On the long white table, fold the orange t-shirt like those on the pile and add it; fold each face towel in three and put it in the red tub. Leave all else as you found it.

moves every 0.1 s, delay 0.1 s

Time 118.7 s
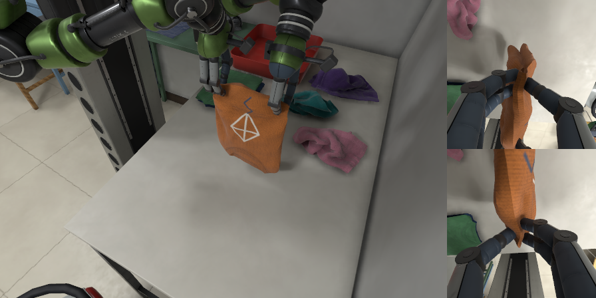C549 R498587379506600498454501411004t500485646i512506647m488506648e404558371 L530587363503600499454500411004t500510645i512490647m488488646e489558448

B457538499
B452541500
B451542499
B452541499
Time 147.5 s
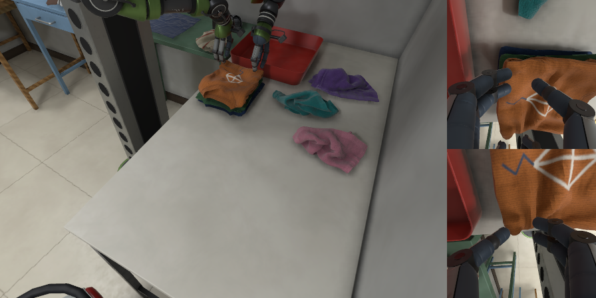C549 R501633494500600501453501412030t500476645i512523646m488523647e423556433 L533633477493599487454485413027t500523646i512478646m488479647e462558509

L498494500
hold
hold
hold
R497504496502500499500 L497504496501500499500
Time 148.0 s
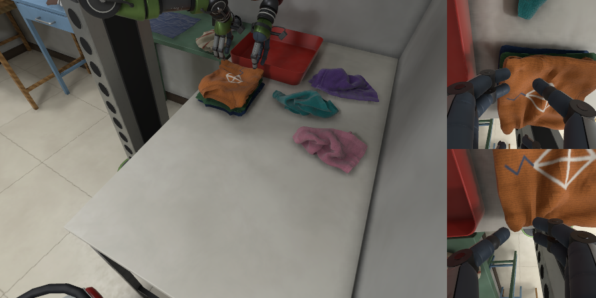C549 R501631494501600502453502412030t500476645i512523646m488523647e422556432 L533631477493599487454485412030t500524646i512477646m488477647e461558509

R495508492503500498500 L495508493503500498500
R493512488505500497500 L494512490504500497500
R494512488505500497500 L494512489504500497500
R495509491 L495509492503500498500
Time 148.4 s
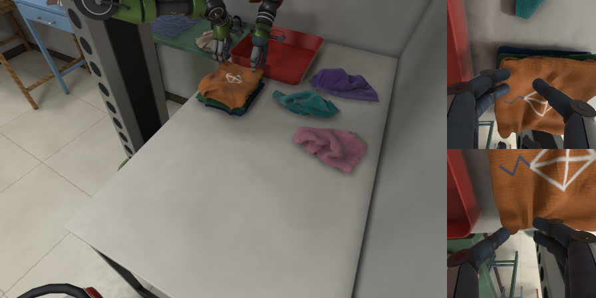C549 R500634492503600505453506412030t500476645i512523646m488523647e420556431 L532634475495599490454489412030t500524646i512477646m488477647e461557509

R497505495
hold
hold
hold
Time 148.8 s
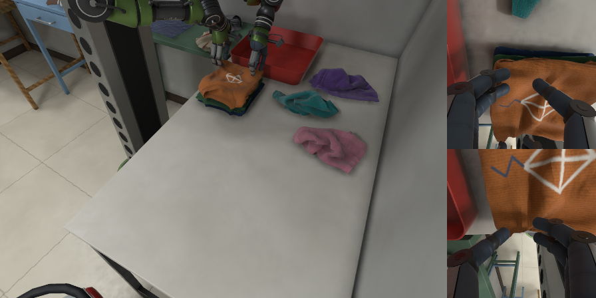C549 R500636490504600508454509412030t500476645i512523646m488523647e418557429 L531636474496600492454491412030t500524646i512477646m488477647e460557510

hold
R498501500 L499500500
R498503500 L499503499
R499505500 L499505499
R499506500 L499506499
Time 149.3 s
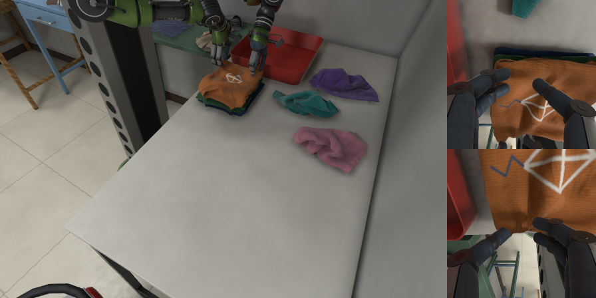C549 R499636490504600508454508412030t500476645i512523646m488523647e418557429 L531636474496600492454491412030t500524646i512477646m488477647e460557510

R499507500 L499507500
R499507500 L499507500
R499507500500499499500 L499507500
R499507500 L499507500
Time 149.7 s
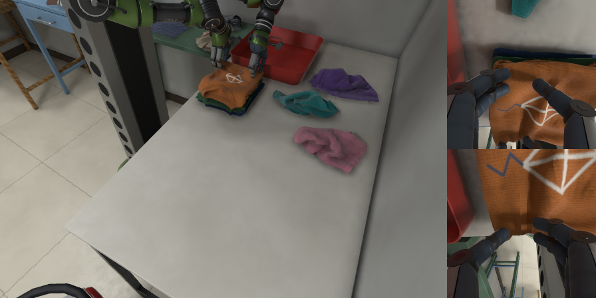C549 R500639490504600508453508412030t500476645i512523646m488523647e418557429 L531639474496600492454491412030t500524646i512477646m488477647e461557510

R499507500 L499506500
R499507500 L499506500
R499507500 L499507500
R499507500 L499507500
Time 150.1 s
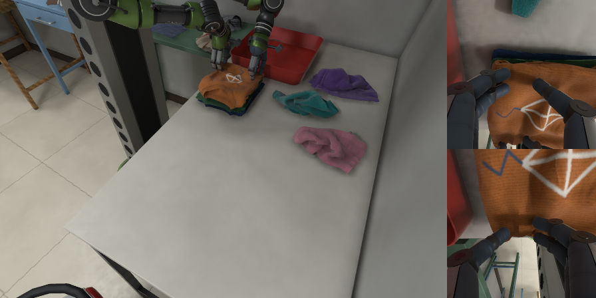C549 R500641490504600508454509411030t500476645i512523646m488523647e419557430 L531641474496600492454491412030t500524646i512477646m488477647e462558510

R499507500 L499507500
R498507500 L498507500
R498507500 L498507500
R498506500 L499506500
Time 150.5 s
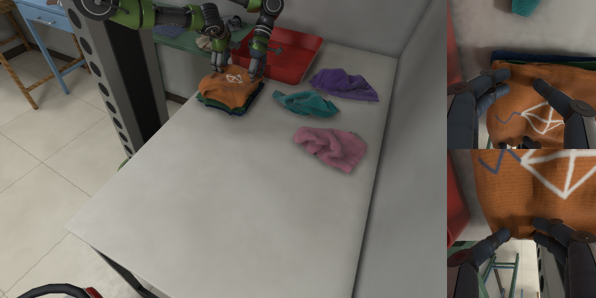C549 R500644490504600508454509411030t500476645i512523646m488523647e420556430 L531644474496600492454491412030t500524646i512477646m488477647e463558510

hold
R499502500
Lt500501500
hold
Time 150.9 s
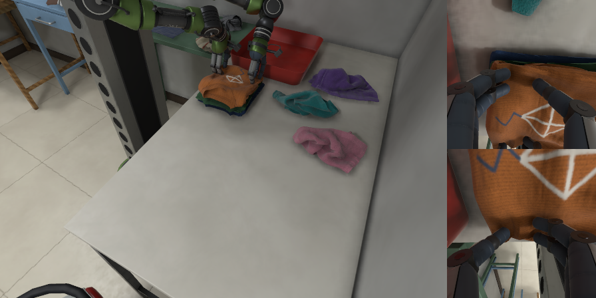C549 R499645490504600508454509411030t500476645i512523646m488523647e420556431 L531645474496600492454491412029t500524646i512477646m488477647e464558509

hold
Ri500500501
hold
R499499500t500496500i500504501m500504500 Lt500504500i500496500m500496500
R499495500t500488500i500514500m500512500 L498495500t500514499i500488500m500486499
R499490500t500480500i500526499m500520500 L498490500501499500500t500525499i500480500m500475499
R499485499t500476500i500534497m500524500 L498484499t500532498i500475500m500467498
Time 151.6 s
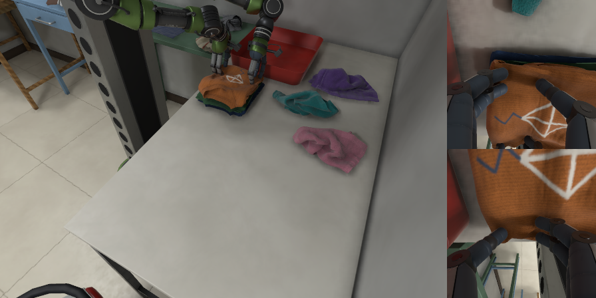C549 R500645490504600508454509411043t500470645i512529647m488529647e421556431 L531645474496600492454491412043t500531645i512471646m488471646e463558509

R498481499499501501500i500528497 L498480499t500521499m500480500
R498478498i500510499 L498478498501500499500t500507500m500492500
R497478497i500498501 L497478497t500498501m500501501
R495479492499500501500i500493502 L494480491502500499500
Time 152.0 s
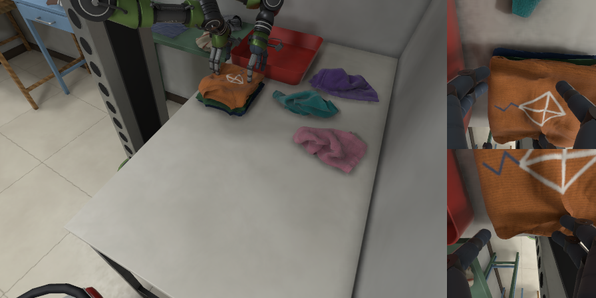C549 R499639490504600507454508412087t500449645i512557645m488549647e419557430 L531638473496600493454492411089t500555645i512450647m488447646e461557510

R492481485i500495501m500501500 L491481485502500499500
R488484478 L487484478502500499500t500499500m500501500
R486487473499500500500 L485486473502500499500
R484491471 L483490471
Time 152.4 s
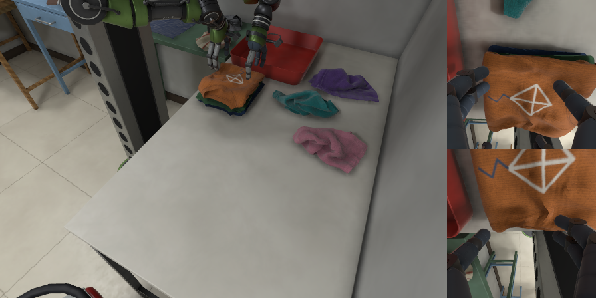C549 R497633485503600506454507412085t500449645i512551647m488550647e414558427 L528633469498600496454495411086t500552645i512450646m488449647e458557512

R485494471498500500500 L483493471501500499500
R485498472498500501500 L484498472501500499500
R486501473498500501500 L485501473501500499500
R486504474498500502500 L485504474501500499500
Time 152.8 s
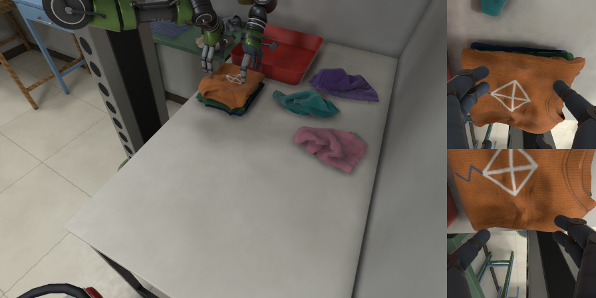C549 R492631476503600505454505412085t500449645i512551647m488550647e407558423 L524631459499600498454497411085t500552645i512450646m488449647e458557515

R487505475498500501500 L485505476501500499500
R487507477497500501500 L486507478501500499500
R489508480497500501500 L487508480
R490509483 L489508483
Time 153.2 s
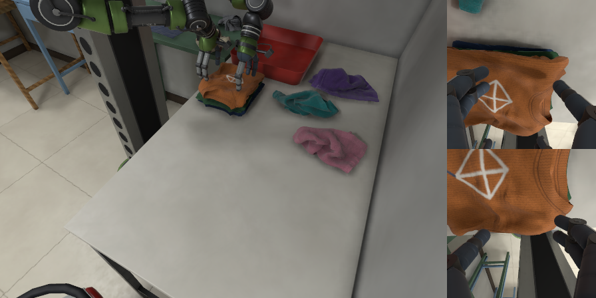C549 R489633467501600502454503411085t500449645i512551647m488550647e402558420 L519633451500600500454499411085t500552645i512450646m488449647e460557517

R493508487 L491507487500500500500
R495505492499500501500 L495504492
L497502496
hold
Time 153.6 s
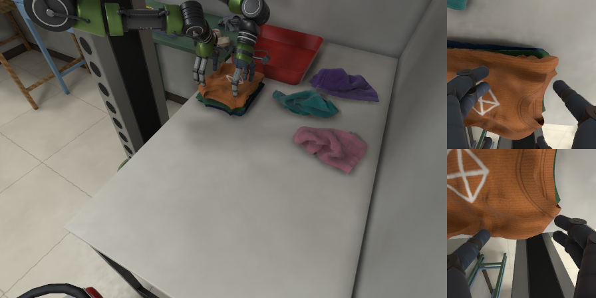C549 R486635463500600501454501411085t500449645i512551647m488550647e399558420 L517635447500600500454500411085t500552645i512450646m488449647e462557517

hold
R499500500
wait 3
L500500501
hold
hold
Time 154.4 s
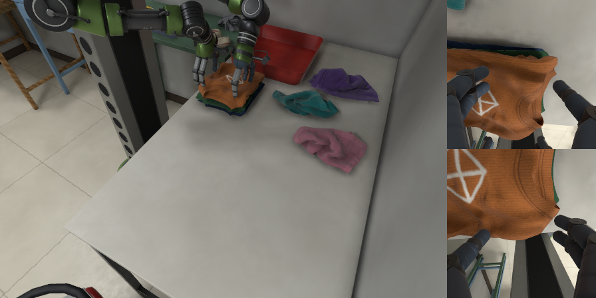C549 R486635463500600500454500411085t500449645i512551647m488550647e399558420 L517635447500600500454500411085t500552645i512450646m488449647e462557517

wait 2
R500500502 L501500501
R501500504 L502500503
R502500506 L504501504
R502501507 L504501505501501499500
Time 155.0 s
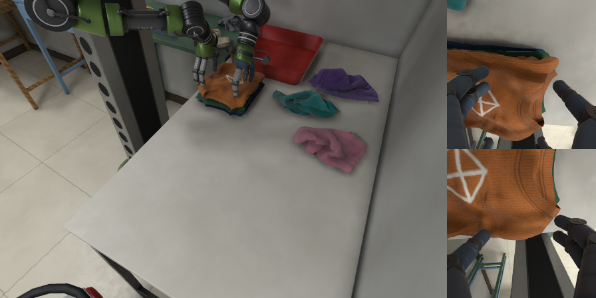C549 R487635463500600500454500411085t500449645i512551647m488550647e400558420 L517635447500600500454500411085t500552645i512450646m488449647e462557517

R502501508 L504501505
R502502507500500499500 L504502505
R502502507 L503503505
R501503505 L502503504
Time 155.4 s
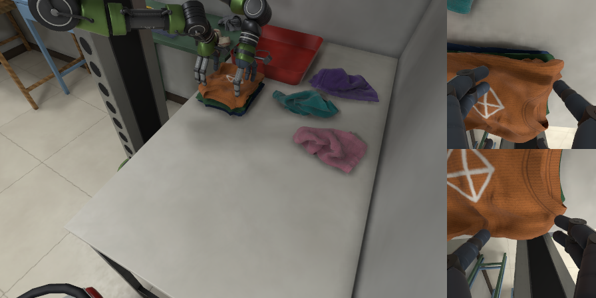C549 R488636466500600500454500411085t500449645i512551647m488550647e401558420 L519636449500600501453501411085t500552645i512450646m488449647e462557516

R500504503 L501504502
R499504502 L500504501
R499505501 L499505500
R499505501 L499505500
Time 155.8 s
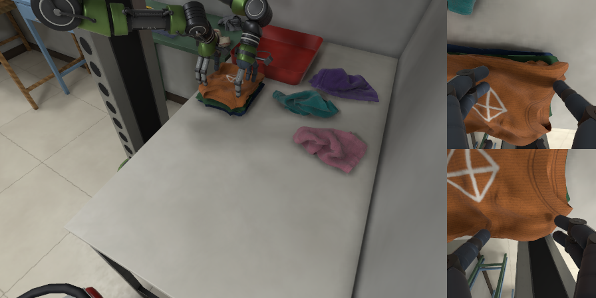C549 R488637467500600500454500411085t500449645i512551647m488550647e402558420 L520637450500600501453501412085t500552645i512450646m488449647e462557516

R499506500 L499505500
R499506500 L499506500
R499506500 L499506501
R499507500 L499507501
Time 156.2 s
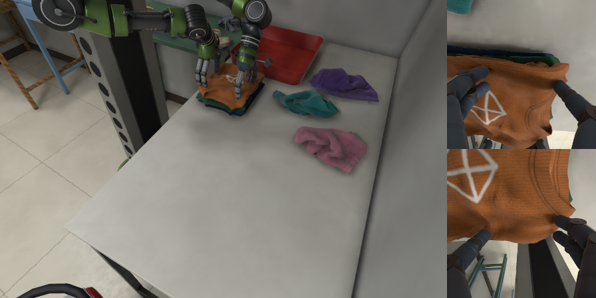C549 R488639467501600500454500411085t500449645i512551647m488550647e403558421 L520639450500600501454501411085t500552645i512450646m488449647e463557516

R500507500 L499507500
R500507500 L499507500
R500507500 L499507500
R499507500 L500507500
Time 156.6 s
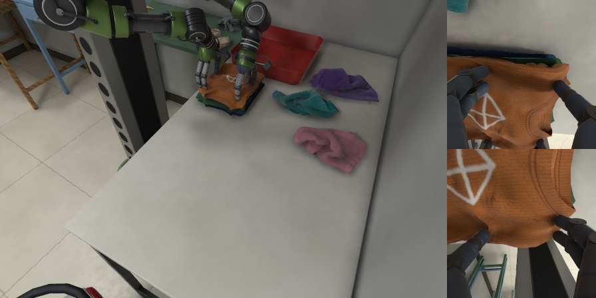C549 R488641467501600500454501411085t500449645i512551647m488550647e403558421 L519642450500600501453501412085t500552645i512450646m488449647e463557515

R499507500 L500507500
R499507501 L499507500
R499508500 L499507501
R499507500 L499505501
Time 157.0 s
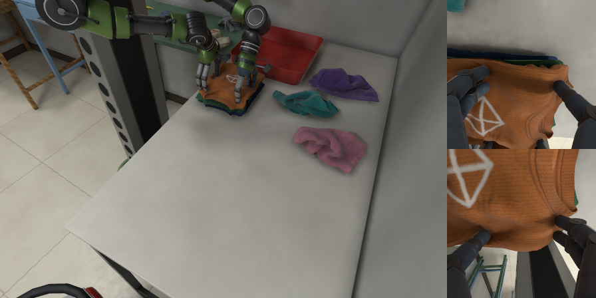C549 R488644467500600500454500411085t500449645i512551647m488550647e404558421 L520644450500600501453501411085t500552645i512450646m488449647e464558515

L499504501
hold
hold
hold
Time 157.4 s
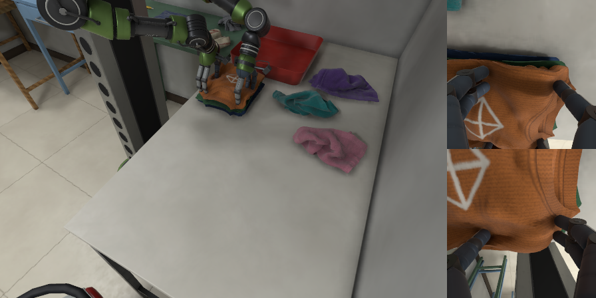C549 R488646467501600500454500411085t500449645i512551647m488550647e405558422 L520646450500600501453501411085t500552645i512450646m488450647e464558514

L499499500
hold
Ri500499500
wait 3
R499496501 L499497500
R498491501 L499493500i500500501
R498486501499500500500 L499487501499500500500
R498482501 L498483501
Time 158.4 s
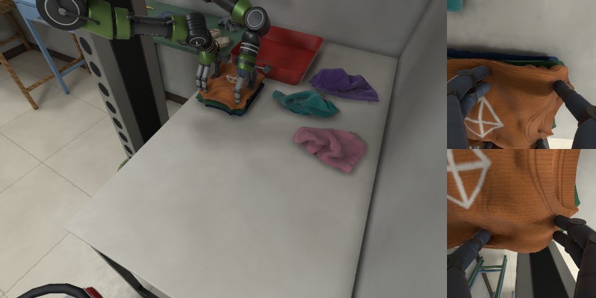C549 R488644467500600500454500411085t500449645i512550646m488550647e405558421 L520644450500600501453501411086t500552645i512449647m488450647e464558514

R499480501 L499481501i500500499
R499480501 L499480500i500500499
R501484500 L500481499
R502488499500500501500 L501482498
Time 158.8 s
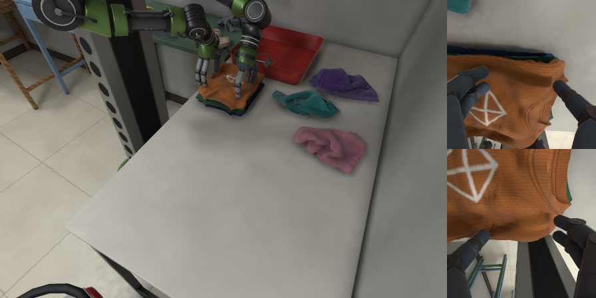C549 R488638467501600500453500411085t500449645i512550647m488550647e403558421 L520638450500600500454500411085t500552645i512450646m488450647e462557516

R507492497 L506484496
R512493496 L511485493
R519494493 L517486489
R524495491 L522487486
